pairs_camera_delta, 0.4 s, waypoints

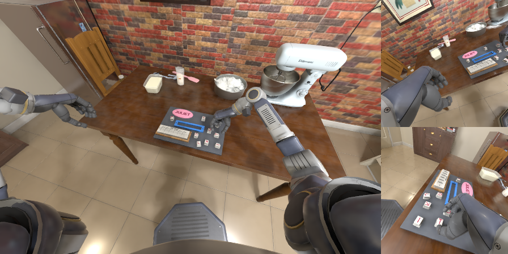R 143 17 667, -12 82 56, -93 -28 22, 23, tips 15 21 124, 15 73 125, 6 44 74, -10 40 66, -22 39 59. L -367 -27 453, 26 61 75, -20 79 -58, 30, tips 15 -24 124, 21 -69 125, 4 -69 125, -12 -70 122, -28 -72 109. Base. Camera 602, 0 -61 -79

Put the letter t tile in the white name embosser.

R: position x=+1 y=+5 z=+6 rotation rx=+0.1 ry=-0.2 rz=-0.5 grip=+1 thumb thumb_x=+0 thumb_y=+0 thumb_z=+0 index index_x=+0 index_y=+0 index_z=+0 middle middle_x=+0 middle_y=+0 middle_z=+0 little little_x=+0 little_y=+0 little_z=-1 | L: position x=+0 y=+0 z=+0 grip=+1 thumb thumb_x=+0 thumb_y=+0 thumb_z=+0 index index_x=+0 index_y=+0 index_z=-1 middle middle_x=+0 middle_y=+0 middle_z=+0 ring ring_x=+0 ring_y=-1 ring_z=+0 little little_x=+0 little_y=+0 little_z=+0 | base forward=+0 left=+0 turn_left=+0.0
